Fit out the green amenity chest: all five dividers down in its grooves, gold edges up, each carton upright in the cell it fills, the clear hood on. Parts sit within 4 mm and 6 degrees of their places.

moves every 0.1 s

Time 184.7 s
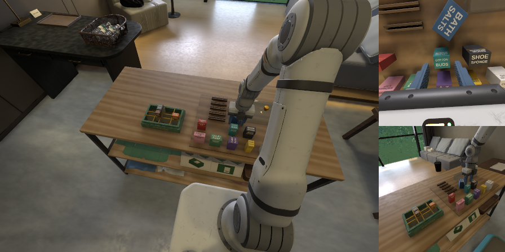C555 R559668374500600500598500479051e552534321

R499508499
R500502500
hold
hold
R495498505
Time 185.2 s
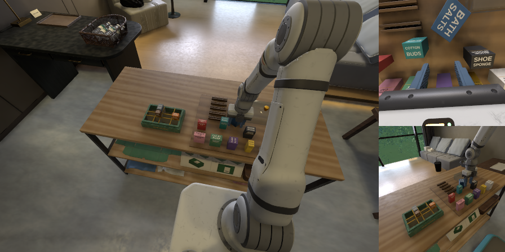C555 R559672374500600500598500479051e552535323

R490498510500501500500
R483499516
R480499521500502500500
R482500518
R487502513
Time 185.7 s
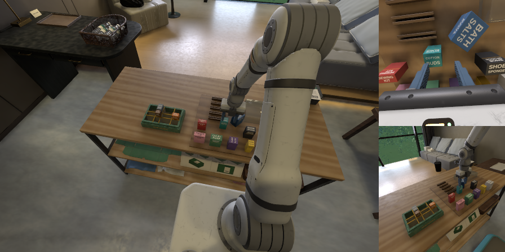C555 R551672382501600500597499477051e548538327

R493501507
hold
hold
hold
hold
R498500501
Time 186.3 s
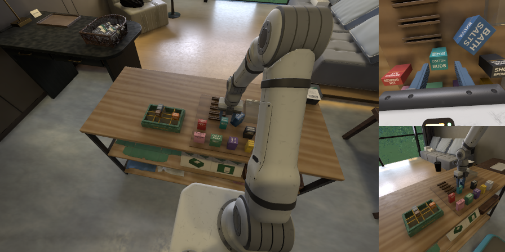C555 R549672384500600500597500477051e547539328

R497500503
R497500503500499500500
R498501502
R499503501
R499505500
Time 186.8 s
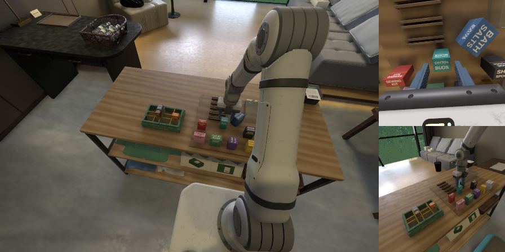C555 R548672386500600500597500478051e546540329

R500506500
R500505500
R500505500
R500505499
R500506499
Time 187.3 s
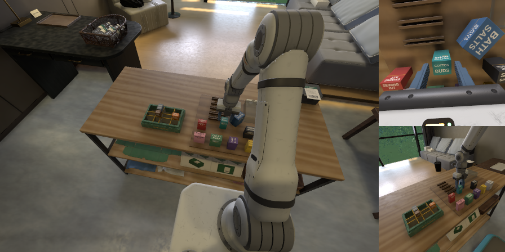C555 R547676385500600500597500478051e546541331

R500504500
hold
R500500500
R500500499500500500483
hold
hold
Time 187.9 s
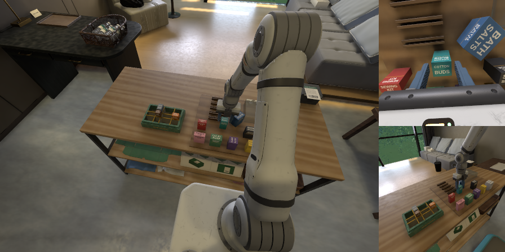C555 R547677385500600500597500478050e546542331

hold
hold
hold
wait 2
R499488500
R497475500
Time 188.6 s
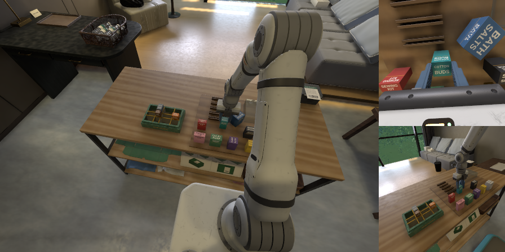C555 R547675385500600500597500478036e546541330

R488463500
R478458500
R466462500
R456470500
R450480500
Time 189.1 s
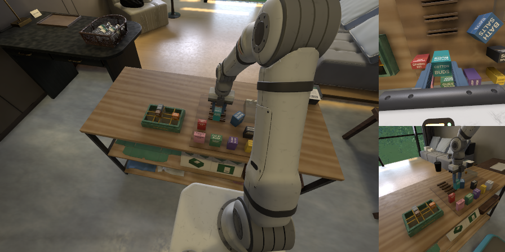C555 R533656385501600500597499478036e539532319

R447488501500499500500
R446494500
R445498500
R445500500
R445500500
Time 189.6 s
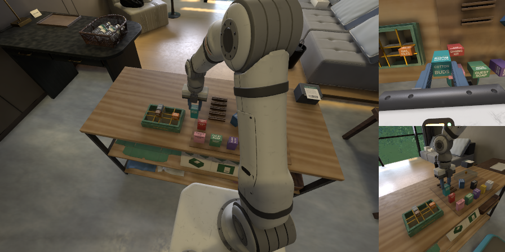C555 R503652385501600500598499478036e525533318

R446501500
R448503500501499501500
R460508500
R475511500
R489507500
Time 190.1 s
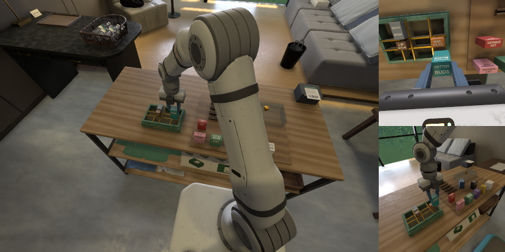C555 R480655385501600501598500479036e513538320

R497502500
R500500500
hold
hold
hold
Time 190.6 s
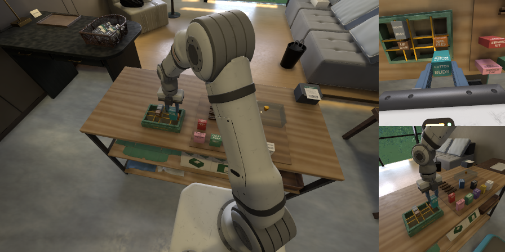C555 R479656385500600501598500479036e513539320

R500508500
R500518500
R500526500
R501528499
R501529499
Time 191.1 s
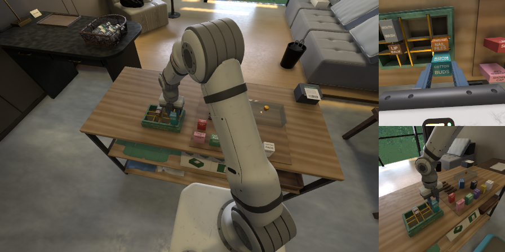C555 R479666385500600501598500479036e511543325

R500528500500500500500
R500523500
R500516500
R500508500
hold
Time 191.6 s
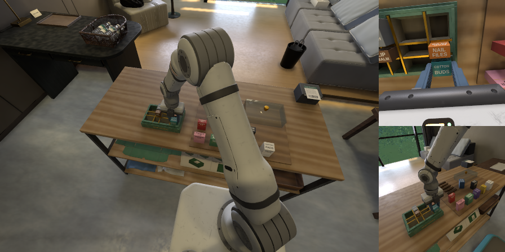C555 R479677385500600501598500479037e508549329

hold
R500501500500500500508
hold
hold
hold
R500493499
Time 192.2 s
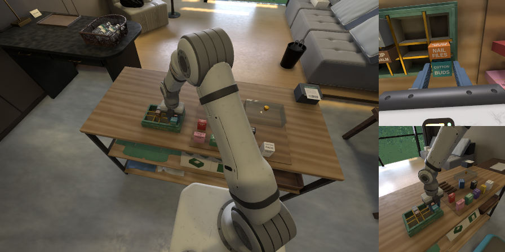C555 R479677385500600501598500479045e508549330

R500482500
R501468499
R503456499
R514456494
R532467488
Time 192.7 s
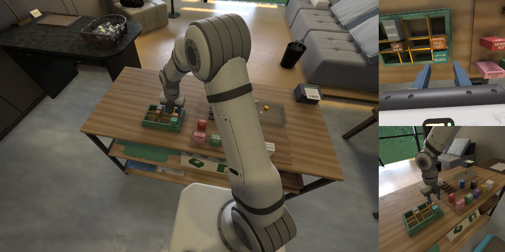C555 R481660384500600501598500479045e514539321

R545481483499500500497
R550491481
R551496481
R552498480
R552499480
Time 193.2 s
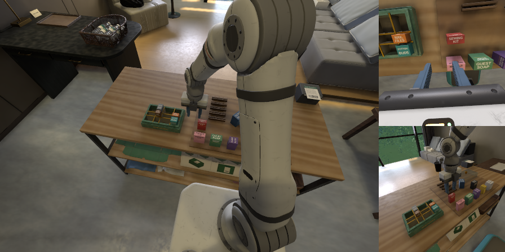C555 R508654374500600501598500479042e528528312

R551500480
R551500481
R552500481
R552500480
R552500480
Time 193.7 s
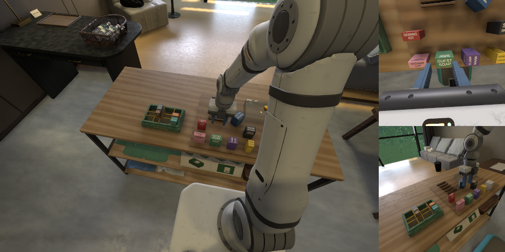C555 R536654364500600500598501479042e541523305

R552500480
R552501481
R551504481
R551508481500501499500
R546517483
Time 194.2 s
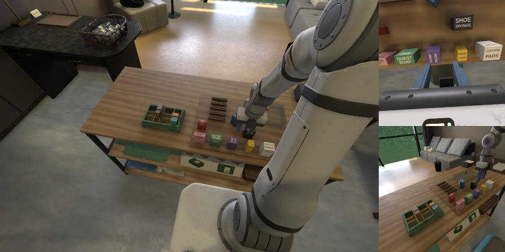C555 R562655354500600500598501479042e553521300

R537529487
R524535492
R510533497
R502522499
R500509500
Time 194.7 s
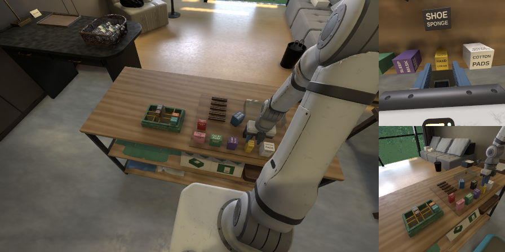C555 R576671349500600500598500478042e562528311

hold
hold
hold
hold
R500500501
hold
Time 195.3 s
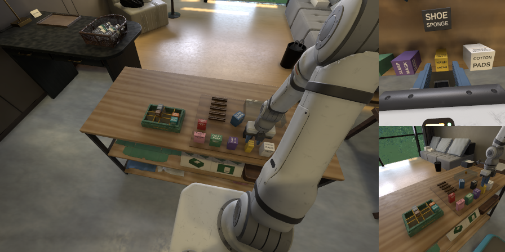C555 R576672349500600500598500478042e562529311

hold
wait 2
R500502500
R500505500
R500506500
R499505499
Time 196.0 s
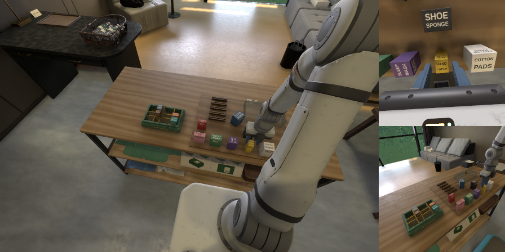C555 R576674349500600500598500478042e563530313

R499505499
R500506500
R501506500
R500505500
hold
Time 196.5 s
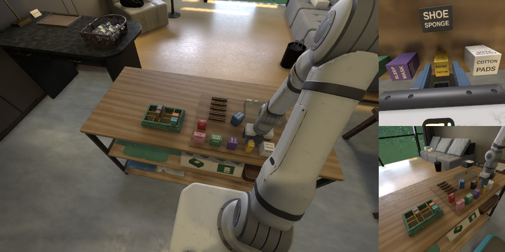C555 R576676349500600500598500478042e564532315

hold
R500500500500500500482
hold
hold
hold
hold
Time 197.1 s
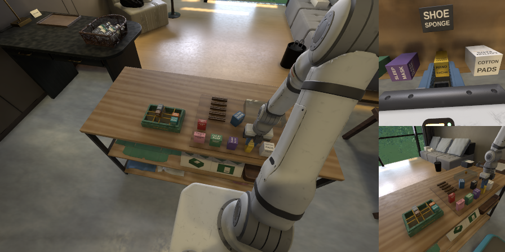C555 R576677349500600500598500478027e564532316

hold
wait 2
R500489500
R498476501
R491464503
R483457506
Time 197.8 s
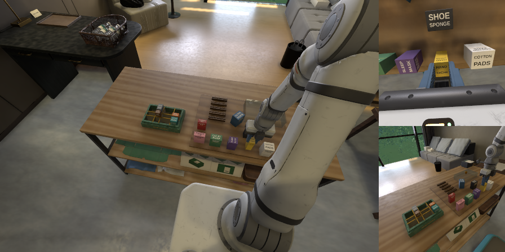C555 R574668350500600500598500478026e560527308

R473458509
R465463511
R459470514
R456477516
R453483517
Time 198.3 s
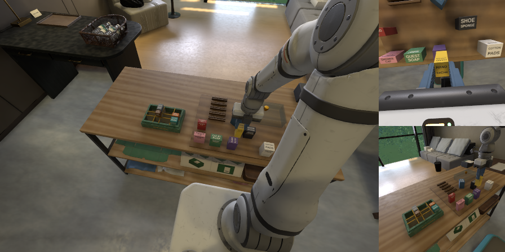C555 R555649356501600500598499478026e548519296

R451487517
R450490517
R450493518500499501500
R450496518
R450498518
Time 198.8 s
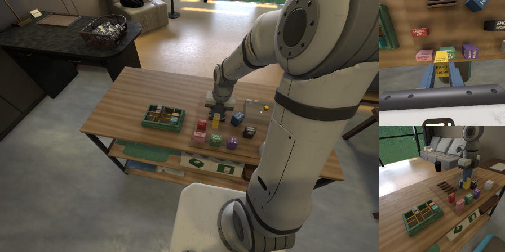C555 R527643365501600500598499479026e538521298

R449499518
R449500518
R450500518
R450500518
R449501518
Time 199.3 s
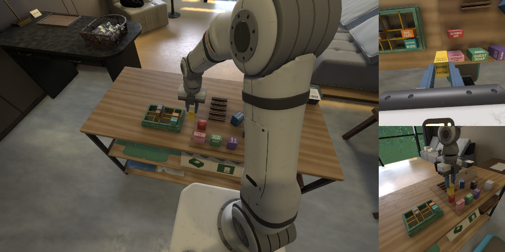C555 R503643374501600500598499479026e526526307

R449501517
R450501517
R450501517
R450504517
R451508517
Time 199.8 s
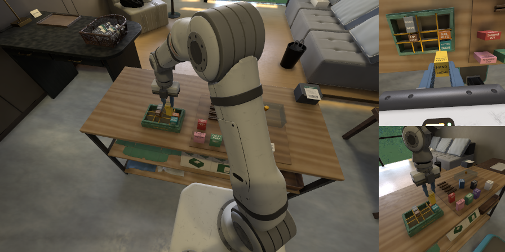C555 R472644384501600500598499479026e512536316

R454514516
R459520515
R472524510
R485523505
R495514501
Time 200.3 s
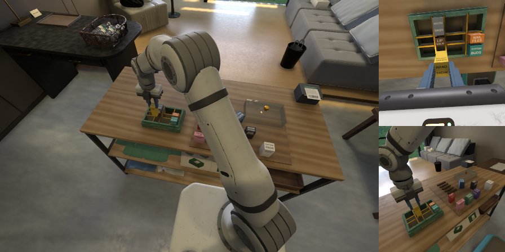C555 R454655390501600500598500479026e500549324

hold
hold
hold
hold
R500508501
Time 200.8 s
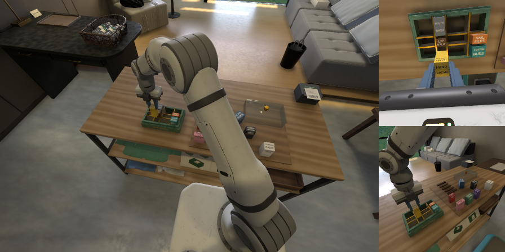C555 R453656390500600500598500479026e500549325

R500518501501500500500
R500526500
R500528499
R501529499
R501529500
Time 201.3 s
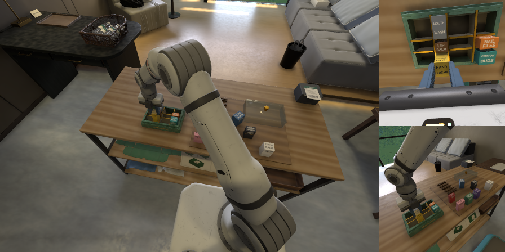C555 R453669390500600501598500479026e497555328

R500523500
R500516500
R500508499
hold
hold
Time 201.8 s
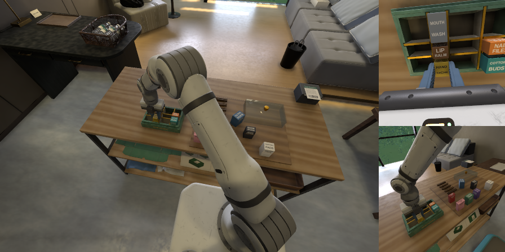C555 R453677390500600502598500479026e496559331

R500500500500500500509
hold
hold
hold
R500494500
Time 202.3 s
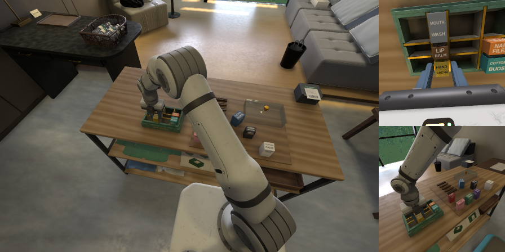C555 R453677390500600501598500479035e496559331

R500484500
R501472499500499500511
R503460498499498500500
R513462495499493500500
R530477488500483500500
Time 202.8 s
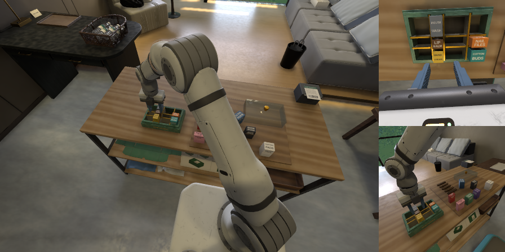C555 R458661389500600501599500487046e500550326

R542491482500477500500
R545497481500475500500
R544499481500475500500
R545500481500475499500
R545499481500474499500
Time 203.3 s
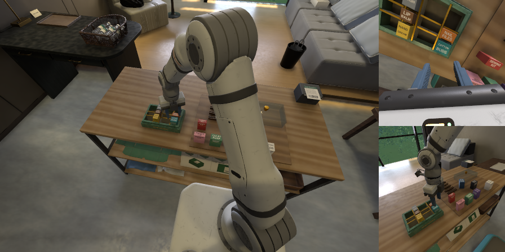C555 R480659380499600501596500529046e513537319

R545499481499474499500
R544500481499475499500
R544500482500475500500
R545500481500474500500
R545501481500474499500
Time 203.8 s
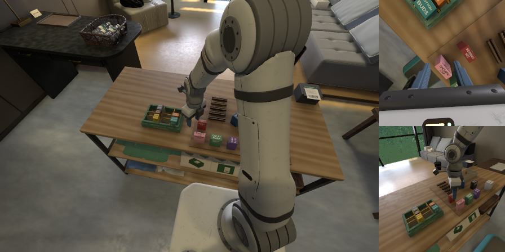C555 R504659370499600501571500571046e525529313

R545503481500475499500
R544505482500475499500
R544511482500475499500
R542518482500476499500
R533522486500481500500
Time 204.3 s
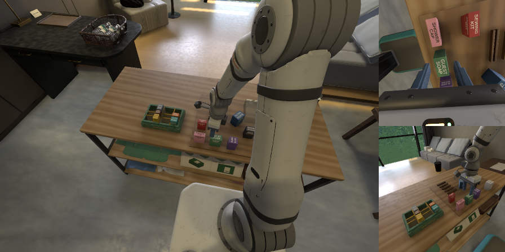C555 R530666359500600501528500596046e536527311

R519523492500489500500
R508518497500495499500
R502509499
hold
R500499499500500500500
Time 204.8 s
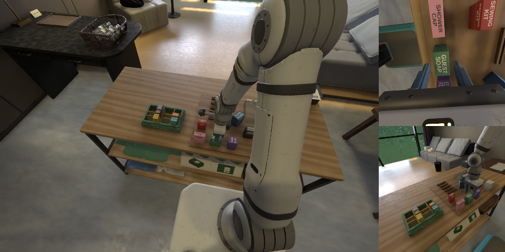C555 R534672358500600500521500598046e538530316

hold
hold
R500501500
R500503500
R500505500
R500506500
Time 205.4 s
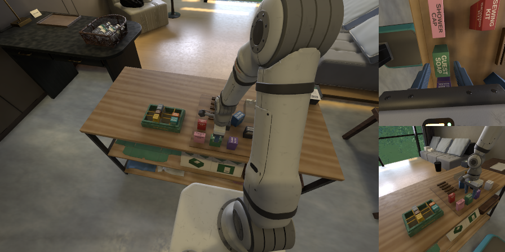C555 R534673358500600500521500598046e538530317

R500506500
R500505500
R500505500
R500506499
R500505500
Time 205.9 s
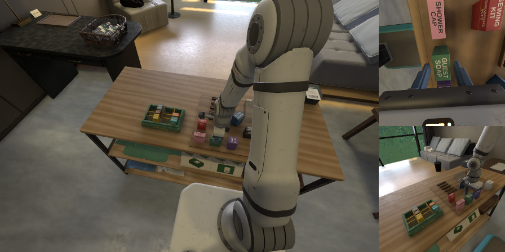C555 R534677358500600500521500598046e538532320

R500502500
hold
R500500499500500500482
hold
hold
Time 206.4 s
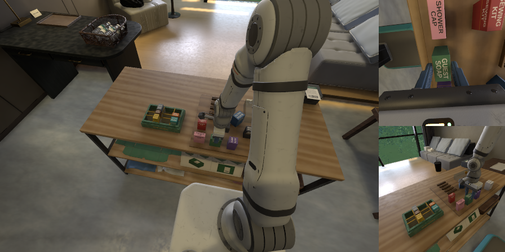C555 R534677358500600500521500598033e538533320

R500499500
hold
hold
R500490500
R499478500
R498464500
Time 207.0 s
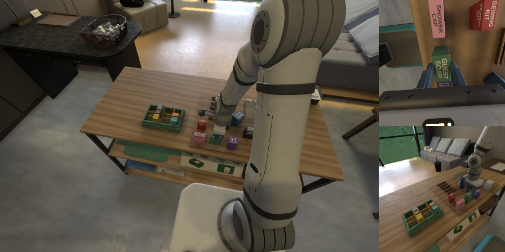C555 R534673358500600500521500598032e538530316

R495456502
R486455507
R476460511
R466469516
R459477519
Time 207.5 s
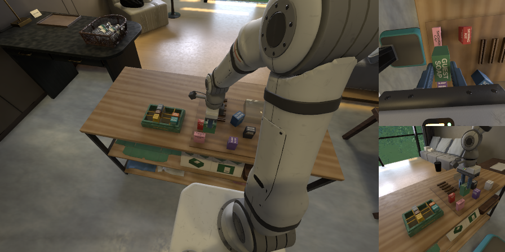C555 R521650363501600500521499598032e536522302

R456485521
R454491521
R454495521
R454498521
R453499521
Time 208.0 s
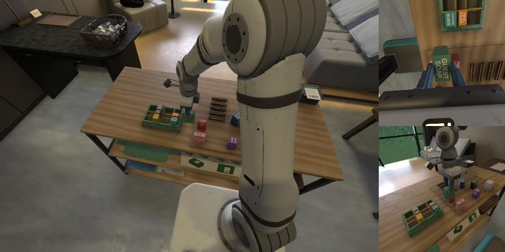C555 R496646374501600500521500598032e525526307

R453500521
R454502521
R455505521
R456511521
R460516518
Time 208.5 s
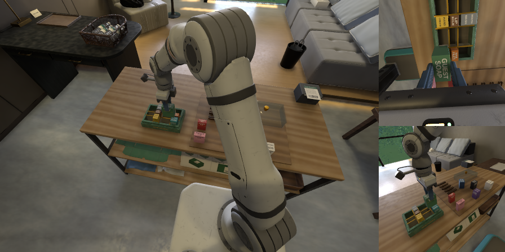C555 R473648384501600500521500598032e512537318

R472520512
R486520506
R496512503
hold
hold
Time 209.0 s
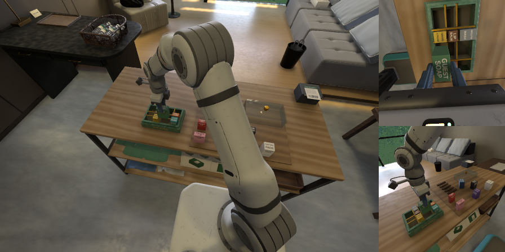C555 R465656388500600500521500598032e506544323

hold
hold
hold
R500508499
R500518499
R500526500
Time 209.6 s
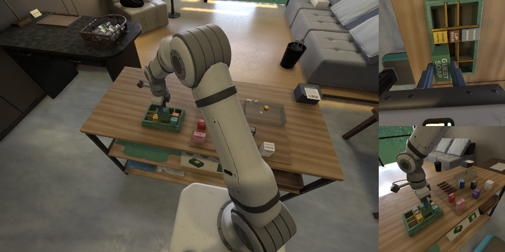C555 R465661388500600500521500598032e505546324

R500528500
R500529500
R500528500
R500522500
R500515499
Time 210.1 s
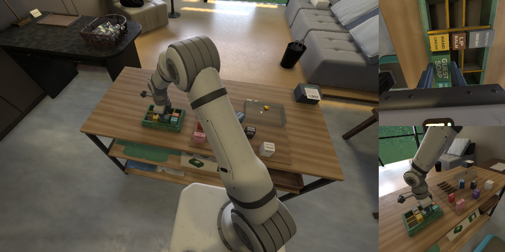C555 R465676388500600500521500598032e502553329

R500507499
hold
R500500500
hold
R500500500500500500510
R500500500500500500508
hold
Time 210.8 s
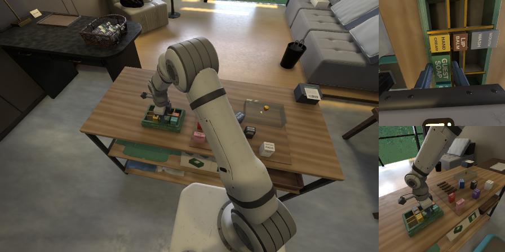C555 R465677388500600500521500598042e502554330

hold
R500498500
R501488500
R503476499500500500511
R516468494
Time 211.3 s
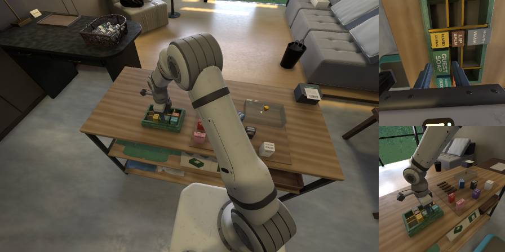C555 R467670387500600500521500598040e503551328

R530466488
R542473483
R548483480
R551491480
R552495480
